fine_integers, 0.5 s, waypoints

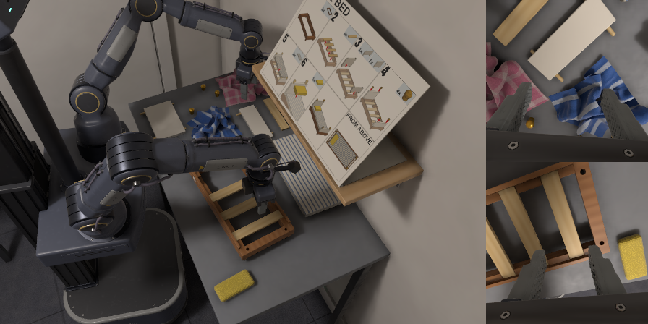R 500 -240 952, 0 0 -100, 9 -100 0, 44. L 569 218 929, -1 0 -100, -58 -81 1, 73. Base. Camera 320 -866 2019, 12 58 -81, 98 -20 1
49968,-24014,95216,-31339,-1358,41,4405,56946,21808,92936,29877,-9572,-85,7294,0,0,0

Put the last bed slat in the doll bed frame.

49955,-24001,95228,-31338,-1357,53,4405,61589,22888,89902,27801,-14613,-37,6049,-6,9,0
